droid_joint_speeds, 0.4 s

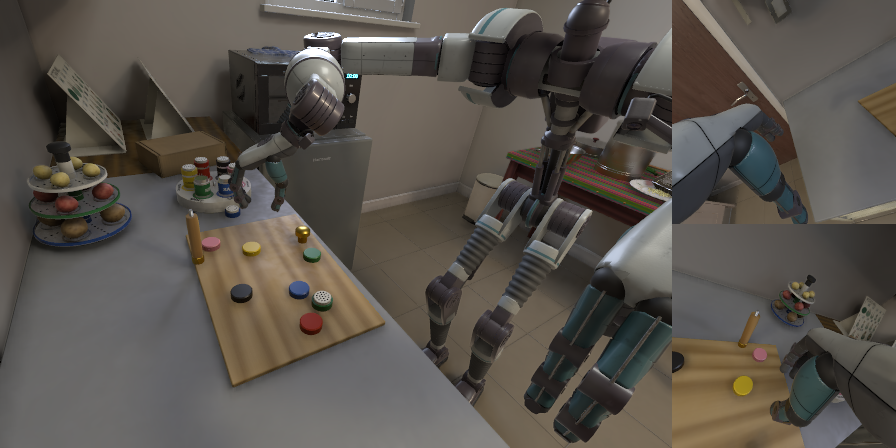R joints 107 57 -92 113 45 -92 103, 723 -307 932, 0 0 -100, 71 -70 0, 52, tips 21 22 153, 30 94 154, 6 95 154. L joints 82 60 -42 115 56 -86 42, 721 319 1079, 0 0 -100, -100 0 0, 119, tips 22 14 152, 30 -130 154, 6 -130 154. Torso joints 454. Base. Camera 1030 312 1311, -56 -63 -53, -78 61 10

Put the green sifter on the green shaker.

[-0.05, -0.33, -0.04, 0.02, -0.09, 0.08, -0.11, 0.56, 0.000, 0.000, 0.000, 0.000, 0.000, 0.000, 0.000, 0.000, 0.000, -0.01, 0.00, 0.00, 0.00, 0.00, 0.01, 0.00, 0.00, 0.000, 0.000, 0.000, 0.000, 0.000, 0.000, 0.000, 0.000, 0.000, 0.003, 0.000, 0.000, 0.000]
